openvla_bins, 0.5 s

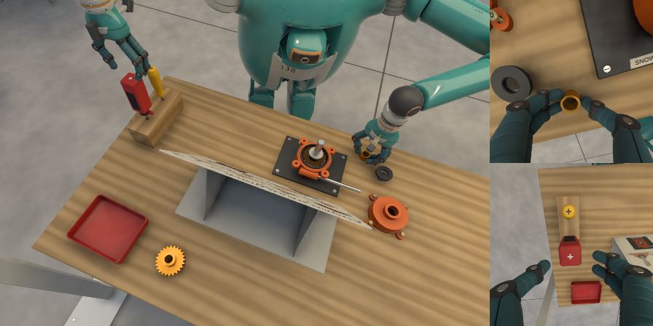R -286 -230 661, -1 53 85, 92 33 -20, 62, tips 0 -40 145, 12 40 147, -12 39 147. L 372 -28 845, -2 50 86, -74 -59 32, 26, tips 0 23 145, 12 -20 147, -12 -20 146. Base. Camera 727, 3 -50 -87

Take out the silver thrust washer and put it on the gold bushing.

128 128 128 128 128 128 127 128 128 128 128 128 128 128 128 128 128 119 113 128 128 128 100 128 135 128 128 120 128 128 120 128 128 128 128
